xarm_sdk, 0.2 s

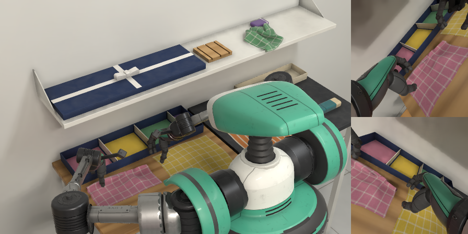R 570 -8 842, 1 17 -99, 100 0 1, 46, tips 15 17 125, 24 77 125, 6 77 126, -10 41 65, -21 39 59. L 579 213 839, -3 -8 -100, -91 41 -1, 42, tips 15 -19 124, 24 -76 125, 7 -75 125, -10 -40 66, -22 -39 60. Base. Camera -683 749 2119, 66 -44 -60, -55 -83 0
right.set_servo_cartesian([570.5, -8.1, 842.0, 179.6, -9.6, 90.3])
right.set_gripper_position(404)
right.move_thumb(15.1, 16.6, 124.6)
right.move_index(24.0, 77.1, 125.3)
right.move_middle(6.1, 77.3, 125.6)
right.move_ring(-9.9, 40.7, 65.2)
right.move_little(-21.5, 39.2, 59.3)
left.set_servo_cartesian([579.1, 213.0, 838.6, -179.5, -4.7, -114.4])
left.set_gripper_position(372)
left.move_thumb(15.0, -18.5, 124.3)
left.move_index(23.5, -75.6, 125.0)
left.move_middle(6.7, -75.4, 125.2)
left.move_ring(-10.3, -40.5, 66.2)
left.move_little(-21.6, -39.2, 59.9)
base.move(0.0, 0.0, 0.0)

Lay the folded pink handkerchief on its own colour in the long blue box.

right.set_servo_cartesian([549.7, -79.9, 840.5, 180.3, -6.5, 90.2])
right.set_gripper_position(442)
right.move_thumb(15.2, 13.9, 124.6)
right.move_index(24.0, 78.8, 125.3)
right.move_middle(6.1, 79.1, 125.6)
right.move_ring(-10.0, 40.8, 64.8)
right.move_little(-21.2, 39.3, 59.3)
left.set_servo_cartesian([566.8, 191.6, 839.2, -179.1, -3.6, -134.9])
left.set_gripper_position(444)
left.move_thumb(15.0, -13.8, 124.3)
left.move_index(23.7, -79.4, 125.0)
left.move_middle(6.7, -79.3, 125.2)
left.move_little(-21.3, -39.3, 60.0)
